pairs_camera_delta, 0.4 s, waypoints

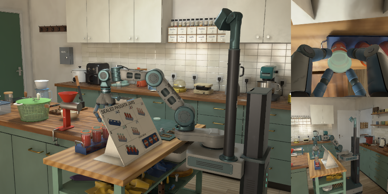R -231 131 1769, 0 98 17, -98 3 -19, 51, tips 0 -35 157, 36 0 157, 0 35 157, -35 0 157. Base. Camera 578, 1 -99 -17

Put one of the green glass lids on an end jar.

position x=+1 y=+2 z=+2 rotation rx=-0.1 ry=+0.0 rz=+0.1 grip=-15 thumb thumb_x=+0 thumb_y=+5 thumb_z=-1 index index_x=-8 index_y=-1 index_z=-2 middle middle_x=+1 middle_y=-8 middle_z=-3 ring ring_x=+7 ring_y=-1 ring_z=-2 | base forward=+0 left=+0 turn_left=+0.0
